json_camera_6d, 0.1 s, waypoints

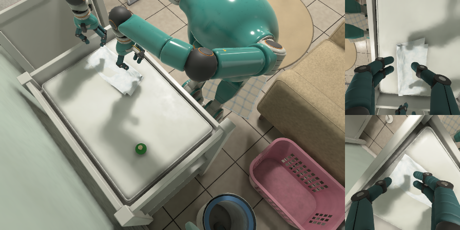R -332 -313 1056, 0 41 91, 100 3 -2, 46, tips 0 -32 145, 12 31 147, -12 31 147. L -162 -208 989, 0 40 92, -72 64 -28, 36, tips 0 27 146, 12 -26 146, -12 -26 147. Camera 1837, 0 -40 -92
{"right": {"position": [-0.332, -0.313, 1.056], "rotation": [0.035, -0.913, 0.406, 0.999, 0.030, -0.017], "gripper": 0.046, "thumb": [0.000, -0.032, 0.145], "index": [0.012, 0.031, 0.147], "middle": [-0.012, 0.031, 0.147]}, "left": {"position": [-0.162, -0.208, 0.989], "rotation": [0.699, 0.657, -0.283, -0.715, 0.642, -0.277], "gripper": 0.036, "thumb": [0.000, 0.027, 0.146], "index": [0.012, -0.026, 0.146], "middle": [-0.012, -0.026, 0.147]}}

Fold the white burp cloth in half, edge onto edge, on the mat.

{"right": {"position": [-0.336, -0.308, 1.058], "rotation": [0.191, -0.897, 0.398, 0.982, 0.173, -0.079], "gripper": 0.046, "thumb": [0.000, -0.032, 0.145], "index": [0.012, 0.031, 0.147], "middle": [-0.012, 0.031, 0.147]}, "left": {"position": [-0.162, -0.208, 0.989], "rotation": [0.699, 0.658, -0.281, -0.716, 0.640, -0.279], "gripper": 0.036, "thumb": [0.000, 0.027, 0.146], "index": [0.012, -0.026, 0.146], "middle": [-0.012, -0.026, 0.147]}}
